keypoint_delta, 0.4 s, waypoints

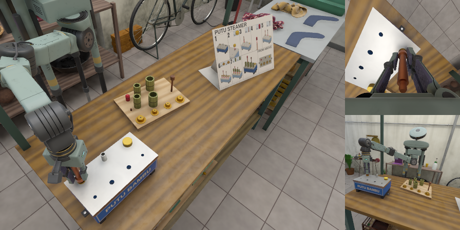R -237 623 299, 0 100 -1, -100 0 3, 21. Base. Camera 781, 5 75 66, 100 -7 0

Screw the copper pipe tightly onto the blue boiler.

R500501499478500473519500527 B500500500
